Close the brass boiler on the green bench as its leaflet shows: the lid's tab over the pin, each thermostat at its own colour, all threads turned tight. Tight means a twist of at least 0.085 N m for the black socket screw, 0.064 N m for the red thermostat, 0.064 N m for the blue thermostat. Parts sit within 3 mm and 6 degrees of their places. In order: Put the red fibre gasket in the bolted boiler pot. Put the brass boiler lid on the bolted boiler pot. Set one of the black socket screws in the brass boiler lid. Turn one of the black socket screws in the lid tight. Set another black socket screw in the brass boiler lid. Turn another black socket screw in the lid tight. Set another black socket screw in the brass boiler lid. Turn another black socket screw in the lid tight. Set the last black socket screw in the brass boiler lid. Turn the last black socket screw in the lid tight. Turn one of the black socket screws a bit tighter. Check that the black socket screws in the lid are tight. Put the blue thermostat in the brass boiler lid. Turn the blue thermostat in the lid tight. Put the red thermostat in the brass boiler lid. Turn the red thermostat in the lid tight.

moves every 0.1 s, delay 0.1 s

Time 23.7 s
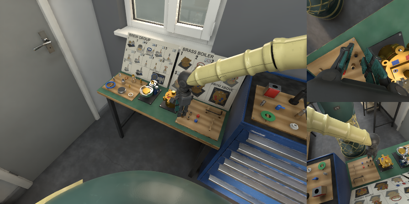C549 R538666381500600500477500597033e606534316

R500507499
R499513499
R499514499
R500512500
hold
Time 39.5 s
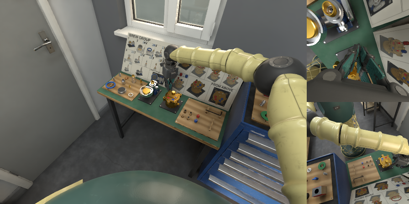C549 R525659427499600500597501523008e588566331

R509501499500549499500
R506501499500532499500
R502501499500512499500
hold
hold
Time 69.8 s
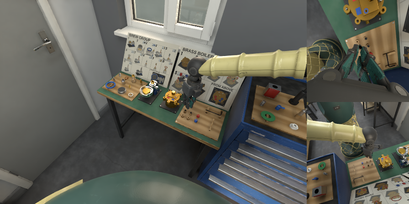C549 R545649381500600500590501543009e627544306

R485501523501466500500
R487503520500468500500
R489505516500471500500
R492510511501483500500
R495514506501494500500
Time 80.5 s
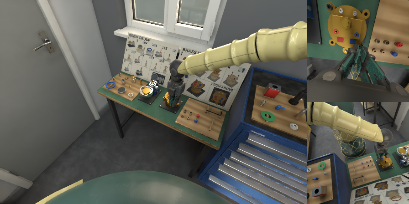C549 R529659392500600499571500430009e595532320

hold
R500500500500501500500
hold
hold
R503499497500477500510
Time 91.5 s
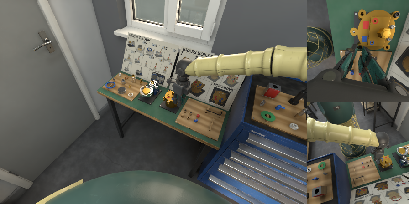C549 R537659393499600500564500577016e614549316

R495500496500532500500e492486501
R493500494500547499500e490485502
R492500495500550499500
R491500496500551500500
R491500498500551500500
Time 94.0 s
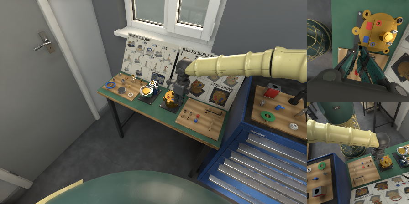C549 R536659393500600500567500574009e613549317

R491501496500550500500
R491501498500550500500
R490501500500551500500
R490501502500552500500
R491501503500551500500
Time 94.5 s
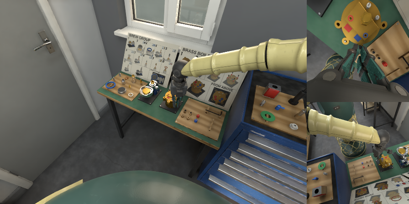C549 R532659391500600500599500487009e606540319

R492501505500552500500e477484505
R493501506500552500500
R496501505500536500500
hold
R500501500500502500500
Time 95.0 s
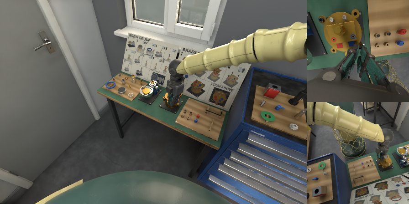C549 R528659393500600500553500415009e595533321

hold
R500500500500498500510
R502500497500481500506
R505500495500460500500
R508499494500449501500
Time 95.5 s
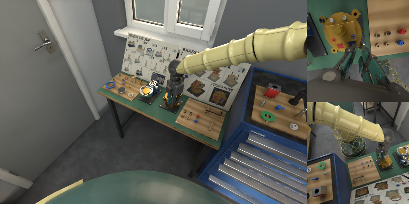C549 R529659393500600500560500420019e596534321

R508499495500447501500
R509500497500448500500
R508500499500449500500
R508500501500449500500
R509500503500450500500
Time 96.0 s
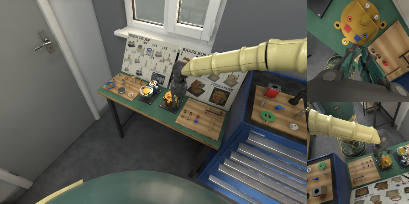C549 R533659391500600500600500504015e608542318

R508500504500450500500
R507500505500451500500
R505501506500452500485
R502501503500480500500
R497500497500521500500
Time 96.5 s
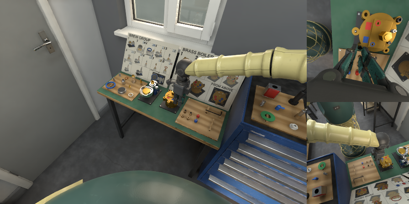C549 R537659393500600500555500583014e614551317

R494500495500543500500
R493500495500549500500e488483502
R492500496500550500500
R491500498500551500500
R490500499500552500500
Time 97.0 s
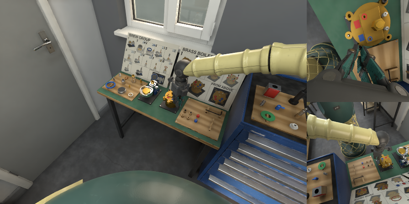C549 R534659391500600500595500530009e610544318

R490500501500552500500
R491500503500551500500
R492500505500552500500
R493500506500553500510
R496500503500526500506
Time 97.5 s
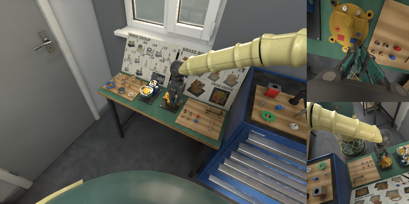C549 R529659392500600500578500438009e600537320

R502499498500481500500
R506499495501454500500
R508499495500448500500e520511495
R509499497500448500500e519512495
R509500499500448500500e519514495
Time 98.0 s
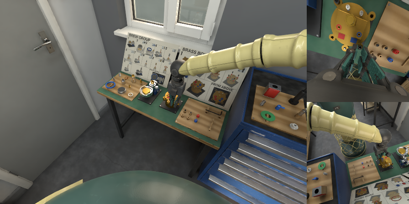C549 R531659391500600500592500462015e603539319

R509500500499448500500e517516496
R509499502499449500500e514515497
R507501503500450501500
R507501505500451501500
R506501507500451500500
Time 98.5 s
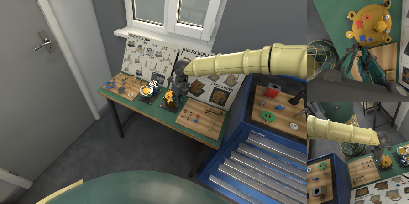C549 R535659392500600500584500555015e612547317

R503501504500473500485
R498500498500513500500
R495500494500540499500
R493500494500549499500
R492500496500550500500
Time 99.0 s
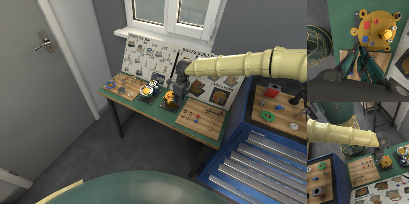C549 R536659392500600500575500566008e613549317

R491500497500550500500
R491500499500551500500
R490500501500552500500
R491500502500552500500e479483505
R491500504500552500500e479483504
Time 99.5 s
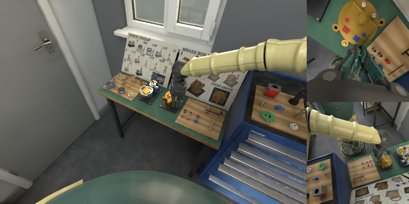C549 R531659391500600500597500476008e605541319

R492500506500553500500
R495500504501534500510
R501499499501490500507
R505498495500458500500
R508500494500448500500
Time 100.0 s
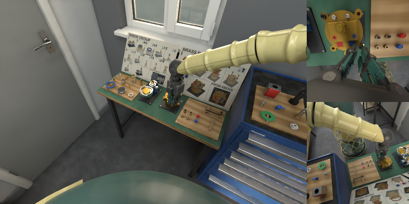C549 R529659393500600500568500427015e599536320

R509500496500448500500
R509499498500448500500
R509500500500448500500
R509501502500449500500
R508500504499450501500
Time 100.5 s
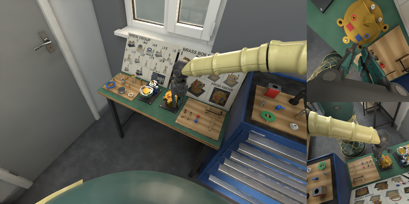C549 R534659391500600500599500516015e609544318

R508500505499450500500
R506500506500451500500
R503501505500466500485
R499501500500504500500
R495501494500536500500
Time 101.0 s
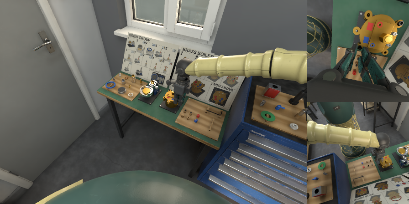C549 R537659394500600500553500585014e614551317

R494501494501548500500
R493501495500550500500e487482503
R492501496499551500500e484483504
R491501498499552500500e484485504
R490501500500552500500e484487504
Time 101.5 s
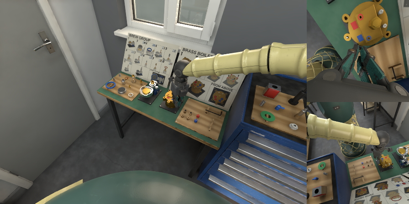C549 R534659391500600500598500519008e609544318

R491501501500552500500
R491501503500552500500
R492501505500553500500
R493501505500547500500
R496501503500527500500
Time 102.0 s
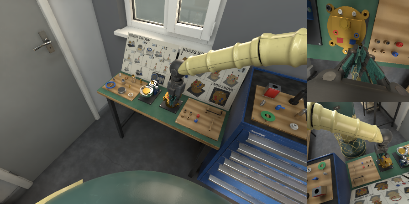C549 R529659393500600500570500429008e599536320

hold
hold
R502500496500477500510
R505500494500455500507
R507500494499447501500
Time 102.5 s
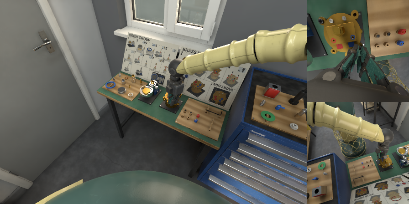C549 R529659393501600500562500421010e598535320

R509499496499447501500
R508499498500448501500
R508500499500449500500e515512496
R509500501500449500500e512511497
R508500503500449500500e513514497
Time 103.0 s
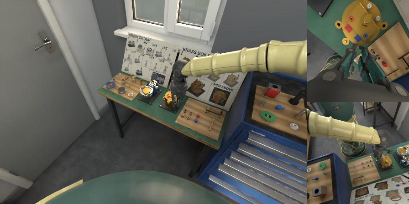C549 R533659391500600500600500508015e609543318

R508500504500450500500e512514497
R507500505500451500500
R505501506500455500485
R501501502500488500500
R497501496500526500500
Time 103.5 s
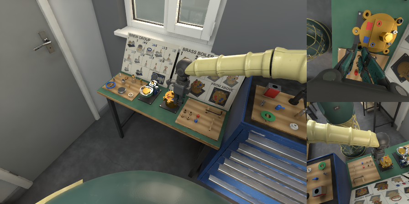C549 R537659393500600500554500584009e614551317

R494501494500546500500
R492501495500550500500
R492501496500550500500
R491501498499551500500
R491501500499551500500
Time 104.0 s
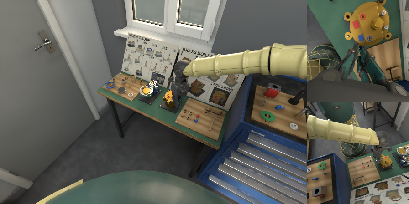C549 R534659391500600501597500526008e610545318

R491501501500551500500
R491501503500552500500
R491501505500553500500
R493501506500552500510
R497501503500518500506
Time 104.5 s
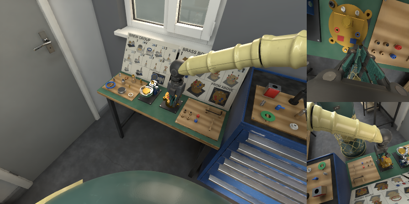C549 R529659392500600500576500435009e601538320

R503500497500475501500
R507499494500452501500e519510495
R509499495500448501500
R508499497500448500500
R509500499500448500500
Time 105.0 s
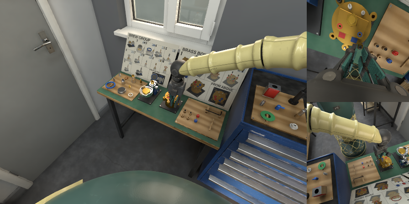C549 R531659391500600500594500466015e604540319

R509500501500448500500
R509500502500450500500
R508500504500450500500
R506500506500451500500
R505501506500452500485
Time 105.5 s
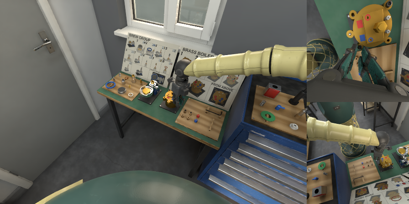C549 R536659392500600500582500557015e613548317

R502501503500479500500
R498501498500516500500
R496501495500538500500
R494501495500544500500
R493501496499543500500
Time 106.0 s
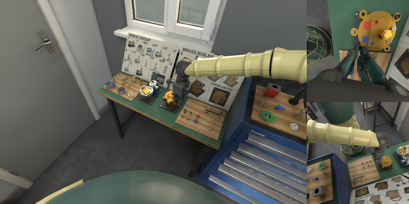C549 R536659392500600501574500567008e614550317

R493501497499541500500
R494501498500535500500
R495501498500526500500
R497501499500517500500
R498501500499511500500
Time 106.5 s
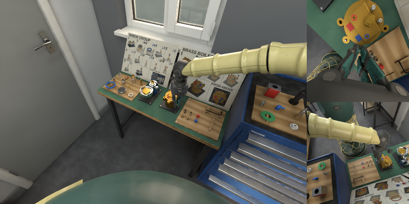C549 R533659391500600501600500505009e609544318

R498501500499507500500
R499501500500504500500
hold
hold
R496501500500518500500
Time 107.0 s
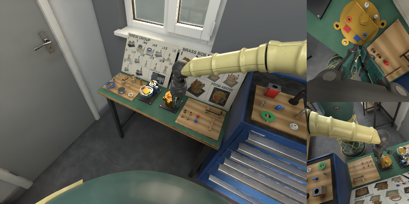C549 R532659391500600500600500492009e608543318

R494501501500534500500
R494501502500533500500e486490504
R496501502500524500500e489492503
R497501502500516501500e493496502
R498501501500510501500
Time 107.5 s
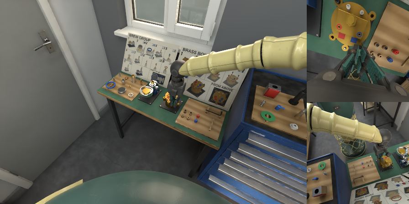C549 R530659392500600500587500450008e603539320

R499501501500506500500
R499501500499504500500
hold
R500501500500501500500
hold
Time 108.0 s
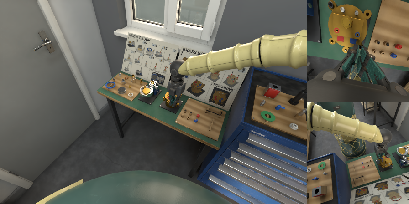C549 R530659392500600500581500441008e602538320

hold
R500500500
hold
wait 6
R500500500500500500510
R500500500500500500507
